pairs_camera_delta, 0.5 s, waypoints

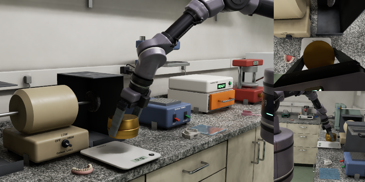R -46 120 1075, -34 88 34, 50 -13 86, 104. Camera 365, 1 -99 -14

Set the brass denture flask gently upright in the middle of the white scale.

position x=-24 y=+14 z=-13 rotation rx=-0.3 ry=-2.3 rz=+0.4 grip=-10
